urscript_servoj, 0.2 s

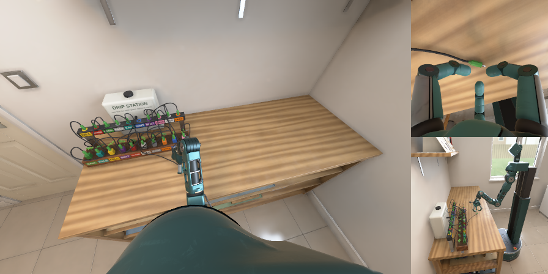R joints 6 15 116 25 -99 150, 473 5 45, -3 -1 -100, -81 -58 3, 31, tips 0 -26 137, 20 11 136, -19 11 136. Torso joints 640. Base. Camera 104 -18 710, 62 -15 -77, -24 -97 0
servoj([0.1030, 0.2605, 2.0174, 0.4390, -1.7306, 2.6148])
rq_move(202)
set_thumb([0.000, -0.026, 0.137])
set_index([0.020, 0.011, 0.136])
set_middle([-0.019, 0.011, 0.136])
set_torso([0.640])
set_base([0.000, 0.000, 0.0000])

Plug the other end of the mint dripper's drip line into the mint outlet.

servoj([0.1067, 0.2724, 1.9972, 0.4893, -1.7499, 2.5373])
rq_move(209)
set_thumb([0.000, -0.024, 0.136])
set_index([0.019, 0.010, 0.135])
set_middle([-0.018, 0.010, 0.135])
